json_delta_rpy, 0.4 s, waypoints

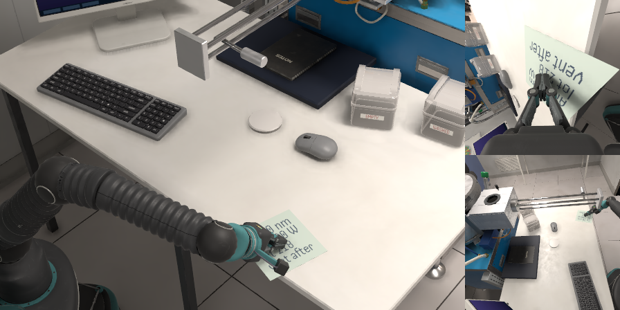R -152 -684 16, 52 -56 -65, -45 47 -76, 0. Camera -1168 -595 1218, 74 0 -68, -4 -100 -4

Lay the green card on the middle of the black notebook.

{"arm": {"position": {"x": -20.8, "y": 23.3, "z": -3.2}, "rotation": {"roll": 1.4, "pitch": 0.8, "yaw": 3.8}}}
